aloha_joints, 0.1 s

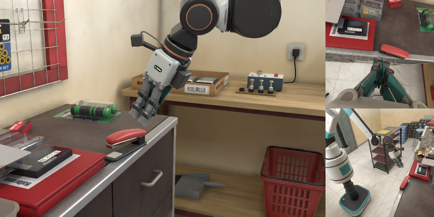R joints -19 43 145 -14 63 -150, 730 177 1041, 49 -7 -87, -14 -99 0, 0. Torso joints 266. Camera 423 865 1261, 34 -90 -27, -94 -35 1
[-0.324, 0.751, 2.534, -0.249, 1.103, -2.619, 0.00, 0.266]

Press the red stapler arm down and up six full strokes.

[-0.324, 0.751, 2.532, -0.249, 1.103, -2.619, 0.00, 0.266]
